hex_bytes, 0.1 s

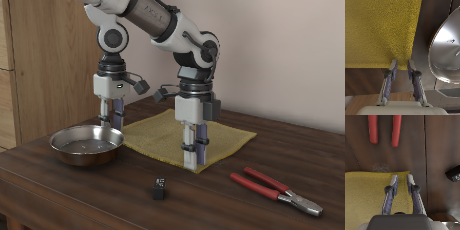R 63 310 642, 6 100 -6, -62 -1 -78, 22. L -129 310 791, 0 100 0, -63 0 -78, 26. Camera 328, 2 32 95, 100 -5 0

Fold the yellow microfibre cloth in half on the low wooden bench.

8028017F6808806800E077FD7EE801800800800D4E
